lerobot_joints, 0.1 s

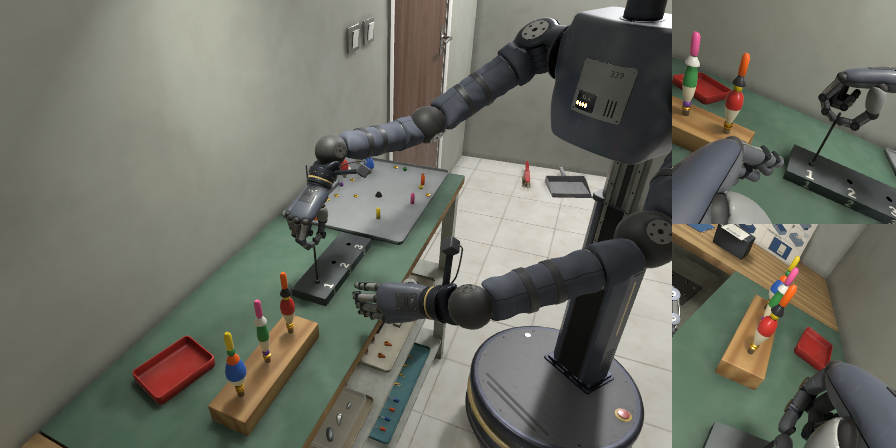R joints 55 16 -31 51 50 -57 -16, 745 -170 127, 6 13 -99, 89 43 11, 0, tips 18 37 106, 19 53 108, 6 44 66, -10 41 59, -22 40 54. L joints 55 15 -57 40 121 -50 -19, 665 14 111, -30 -79 -54, -92 38 -4, 96, tips 15 12 123, 21 -106 124, 4 -106 125, -12 -107 122, -28 -104 102. Torso joints 804. Base. Camera 1077 660 755, -36 -76 -54, -89 46 -5
{"right_j1.pos": 54.8, "right_j2.pos": 16.1, "right_j3.pos": -30.9, "right_j4.pos": 50.7, "right_j5.pos": 50.2, "right_j6.pos": -56.7, "right_j7.pos": -16.3, "right_grip.pos": 0, "right_thumb_x.pos": 17.5, "right_thumb_y.pos": 36.7, "right_thumb_z.pos": 105.7, "right_index_x.pos": 18.9, "right_index_y.pos": 53.1, "right_index_z.pos": 107.9, "right_middle_x.pos": 6.4, "right_middle_y.pos": 44.5, "right_middle_z.pos": 66.4, "right_ring_x.pos": -9.7, "right_ring_y.pos": 41.5, "right_ring_z.pos": 59.3, "right_little_x.pos": -21.5, "right_little_y.pos": 40.3, "right_little_z.pos": 53.8, "left_j1.pos": 55.1, "left_j2.pos": 15.3, "left_j3.pos": -56.5, "left_j4.pos": 39.8, "left_j5.pos": 120.7, "left_j6.pos": -49.6, "left_j7.pos": -18.9, "left_grip.pos": 100, "left_thumb_x.pos": 15.1, "left_thumb_y.pos": 12.0, "left_thumb_z.pos": 123.1, "left_index_x.pos": 21.1, "left_index_y.pos": -105.7, "left_index_z.pos": 124.2, "left_middle_x.pos": 4.0, "left_middle_y.pos": -106.2, "left_middle_z.pos": 125.3, "left_ring_x.pos": -12.5, "left_ring_y.pos": -106.9, "left_ring_z.pos": 121.5, "left_little_x.pos": -28.1, "left_little_y.pos": -104.4, "left_little_z.pos": 102.2, "t1.pos": 804.1, "forward.pos": 0.0, "left.pos": 0.0, "turn_left.pos": 0.0}

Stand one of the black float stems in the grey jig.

{"right_j1.pos": 54.8, "right_j2.pos": 16.1, "right_j3.pos": -30.9, "right_j4.pos": 50.7, "right_j5.pos": 50.2, "right_j6.pos": -56.7, "right_j7.pos": -16.3, "right_grip.pos": 0, "right_thumb_x.pos": 17.6, "right_thumb_y.pos": 34.2, "right_thumb_z.pos": 105.8, "right_index_x.pos": 18.9, "right_index_y.pos": 55.1, "right_index_z.pos": 108.0, "right_middle_x.pos": 6.3, "right_middle_y.pos": 44.6, "right_middle_z.pos": 66.4, "right_ring_x.pos": -9.8, "right_ring_y.pos": 40.9, "right_ring_z.pos": 59.9, "right_little_x.pos": -21.1, "right_little_y.pos": 40.3, "right_little_z.pos": 54.5, "left_j1.pos": 55.1, "left_j2.pos": 15.3, "left_j3.pos": -56.5, "left_j4.pos": 39.8, "left_j5.pos": 120.7, "left_j6.pos": -49.6, "left_j7.pos": -18.9, "left_grip.pos": 100, "left_thumb_x.pos": 15.1, "left_thumb_y.pos": 12.0, "left_thumb_z.pos": 123.1, "left_index_x.pos": 21.1, "left_index_y.pos": -105.7, "left_index_z.pos": 124.2, "left_middle_x.pos": 4.0, "left_middle_y.pos": -106.2, "left_middle_z.pos": 125.3, "left_ring_x.pos": -12.5, "left_ring_y.pos": -106.9, "left_ring_z.pos": 121.5, "left_little_x.pos": -28.1, "left_little_y.pos": -104.4, "left_little_z.pos": 102.2, "t1.pos": 804.1, "forward.pos": 0.0, "left.pos": 0.0, "turn_left.pos": 0.0}
